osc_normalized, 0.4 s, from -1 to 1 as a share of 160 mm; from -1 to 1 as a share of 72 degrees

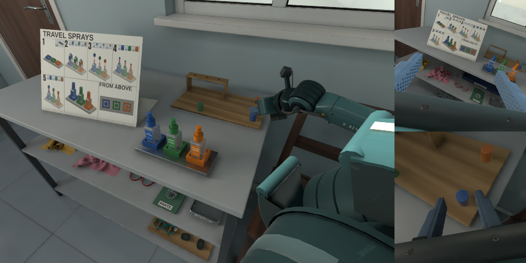R 363 -573 72, 69 -34 -64, -44 -90 0, 44. L 342 312 284, 71 -70 -7, -70 -71 3, 110. Base. Head -41 40. Camera 93 -56 431, 58 -50 -64, -66 -75 0

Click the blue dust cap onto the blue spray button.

[0.019, -0.013, -0.034, 0.002, -0.001, -0.009, 0.20, 0.000, 0.000, 0.000, 0.000, 0.000, 0.000, -1.00, 0.000, 0.000, 0.000, 0.000, 0.000]
